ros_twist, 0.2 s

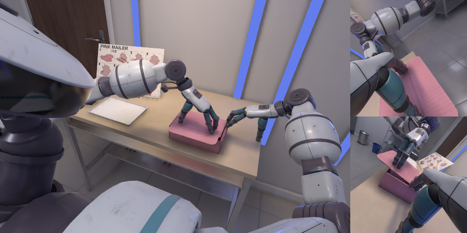R 821 -276 878, 1 25 -97, 3 97 25, 119, tips 21 -14 152, 30 130 154, 6 130 154. L 723 -80 914, 2 0 -100, 2 100 0, 119, tips 21 13 152, 29 -130 153, 6 -130 155. Base. Camera 43 -249 1445, 76 30 -58, 39 -92 4

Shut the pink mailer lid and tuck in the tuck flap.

right_twist: {linear: {x: 0.000, y: 0.000, z: 0.000}, angular: {x: 0.00, y: 0.00, z: 0.00}}
right_gripper: {position: 0.109}
right_thumb: {thumb_x: 0.000, thumb_y: 0.000, thumb_z: 0.000}
right_index: {index_x: 0.000, index_y: 0.000, index_z: 0.000}
right_middle: {middle_x: 0.000, middle_y: 0.000, middle_z: 0.000}
left_twist: {linear: {x: -0.004, y: -0.003, z: 0.006}, angular: {x: 0.00, y: 0.00, z: 0.00}}
left_gripper: {position: 0.119}
left_thumb: {thumb_x: 0.000, thumb_y: 0.000, thumb_z: 0.000}
left_index: {index_x: 0.000, index_y: 0.000, index_z: 0.000}
left_middle: {middle_x: 0.000, middle_y: 0.000, middle_z: 0.000}
cmd_vel: {linear: {x: 0.000, y: 0.000}, angular: {z: 0.00}}
